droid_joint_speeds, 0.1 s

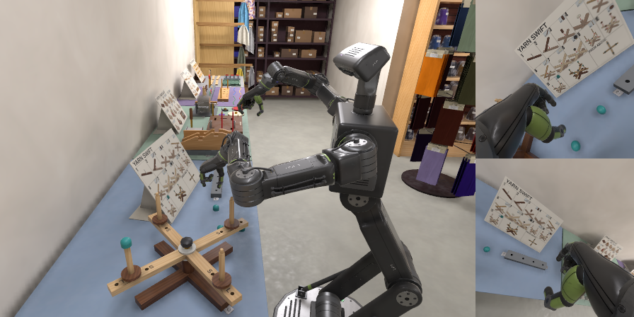R joints 115 65 -89 117 -99 83 -128, 462 -265 375, 1 1 -100, 100 0 1, 39, tips 15 10 115, 15 84 115, 6 43 74, -10 41 66, -21 39 60. L joints 77 28 -82 102 43 -85 78, 535 68 177, 0 0 -100, -100 -8 0, 27, tips 15 -17 125, 15 -76 125, 7 -43 74, -10 -40 66, -21 -39 60. Torso joints 460. Base. Camera 170 1056 772, 23 -88 -42, -97 -26 1

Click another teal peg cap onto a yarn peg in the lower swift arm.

[0.00, 0.00, 0.00, 0.00, 0.00, 0.00, 0.00, 0.59, 0.000, 0.000, 0.000, 0.000, 0.000, 0.000, 0.000, 0.000, 0.000, 0.000, 0.000, 0.000, 0.000, 0.000, 0.000, -0.15, -0.85, -0.08, -0.75, -0.30, -0.26, 0.50, 0.71, 0.000, 0.000, 0.000, 0.000, 0.000, 0.000, 0.000, 0.000, 0.000, 0.000, 0.000, 0.000, 0.000, 0.000, 0.000, 0.000, 0.000, 0.000, 0.00]
